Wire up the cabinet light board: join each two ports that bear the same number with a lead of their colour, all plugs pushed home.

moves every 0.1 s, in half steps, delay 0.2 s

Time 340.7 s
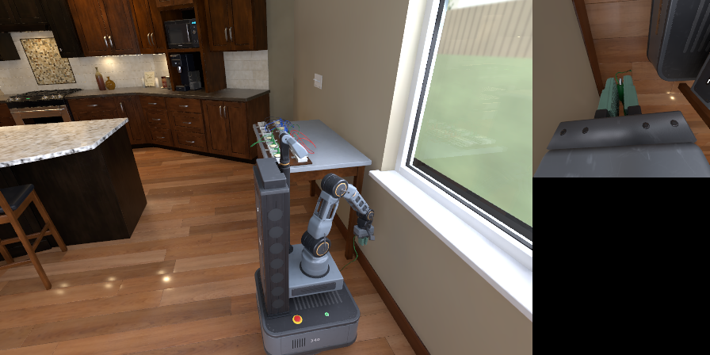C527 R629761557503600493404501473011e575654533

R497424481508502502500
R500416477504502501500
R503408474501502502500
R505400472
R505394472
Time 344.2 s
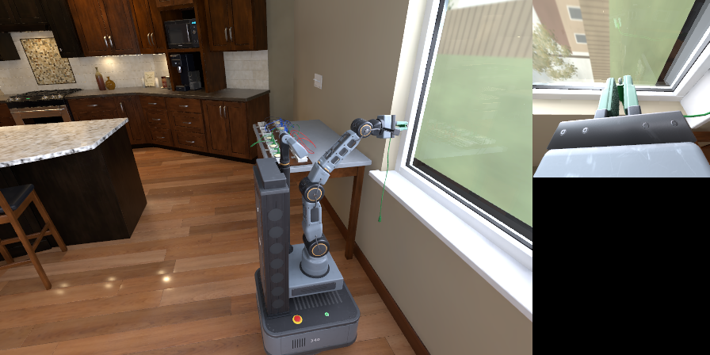C527 R646586538598503517501597474011e546651521

hold
hold
hold
R500496500
R500490500e498490500
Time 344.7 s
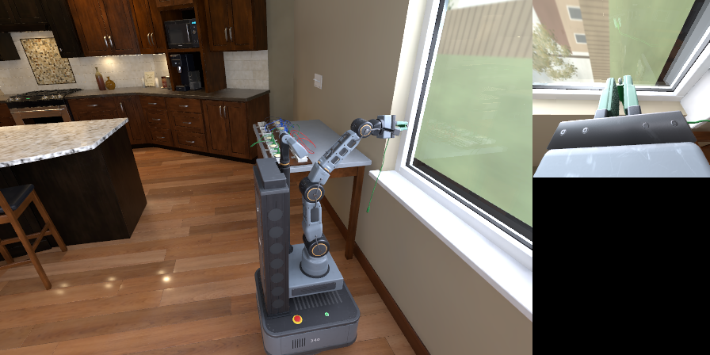C527 R646586538598504517501597474011e546651521

R500484500e496482499
R500478500e496476499
R500472500e498472500
R500464500e498464500
R500458500e500460500
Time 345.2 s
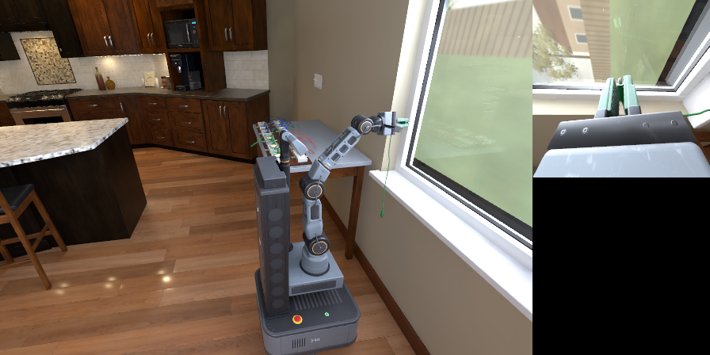C527 R646581538598504517501597474011e546648521

R500452500e504458501
R500448500e510458502
R500448500e510458502
R502456500e502458500
R502460500e498458500
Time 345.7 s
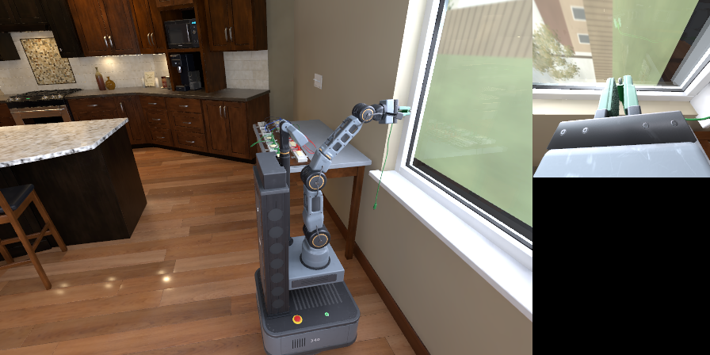C527 R645568538598504517501597474011e548637521

R500458500e498458500
R500458500e498458500
R500458498e498458500
R500458498e498458500
R500456500e500458500
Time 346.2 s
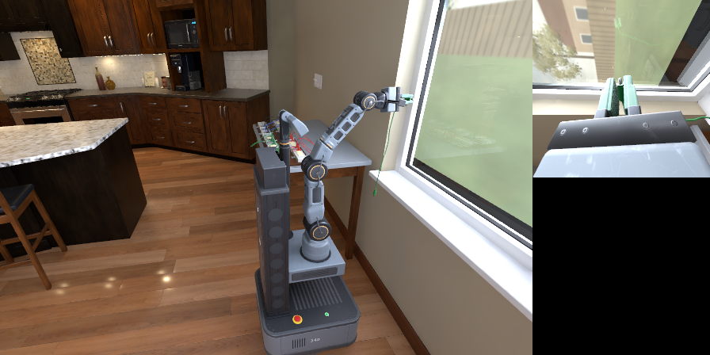C527 R646557538598504517501597474011e548625521

R500456502e500458500
R500458500e498458500
R500458500e498458500
R500458500e498458500
R500458500e500458500
